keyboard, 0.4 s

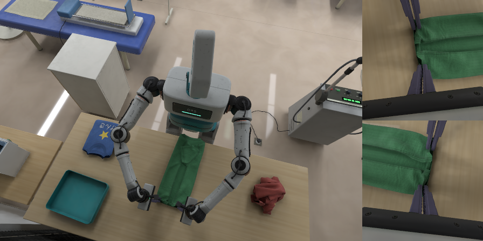R -104 1302 140, 36 93 0, -25 10 -96, 4. L 26 1301 99, -30 93 19, 31 -9 95, 4. Base. Camera 2100, 2 89 46, 100 -2 0

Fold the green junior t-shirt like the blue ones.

R> d1 r25 w4 k6 e2 j2 x4 L> r25 w3 k6 q1 j2 x2
